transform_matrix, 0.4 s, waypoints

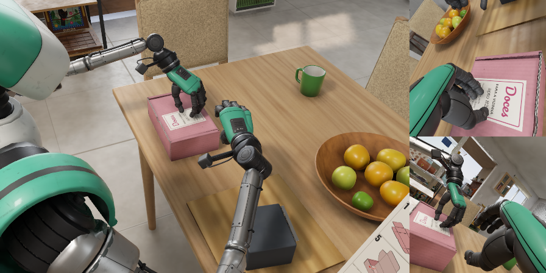R 562 -11 919, 31 63 -71, 31 64 71, 46, tips 15 16 124, 21 77 125, 4 77 125, -12 78 122, -27 80 109. L 589 174 842, 2 -3 -100, -41 91 -4, 23, tips 15 -28 124, 21 -66 126, 4 -66 126, -13 -66 122, -27 -68 109. Base. Camera 3 -617 1591, 48 58 -65, 78 -62 3
right matrix: -0.900 0.308 0.308 0.562 0.435 0.639 0.635 -0.011 -0.001 0.705 -0.709 0.919; gripper: 0.046; thumb: 0.015 0.016 0.124; index: 0.021 0.077 0.125; middle: 0.004 0.077 0.125; ring: -0.012 0.078 0.122; little: -0.027 0.080 0.109
left matrix: -0.913 -0.407 0.024 0.589 -0.408 0.912 -0.031 0.174 -0.009 -0.038 -0.999 0.842; gripper: 0.023; thumb: 0.015 -0.028 0.124; index: 0.021 -0.066 0.126; middle: 0.004 -0.066 0.126; ring: -0.013 -0.066 0.122; little: -0.027 -0.068 0.109
base: 0.000 0.000 0.000

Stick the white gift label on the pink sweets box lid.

right matrix: -0.901 0.309 0.306 0.565 0.435 0.639 0.635 -0.010 0.001 0.705 -0.710 0.917; little: -0.027 0.079 0.109
left matrix: -0.913 -0.407 0.022 0.589 -0.407 0.913 -0.036 0.174 -0.005 -0.041 -0.999 0.835; gripper: 0.022
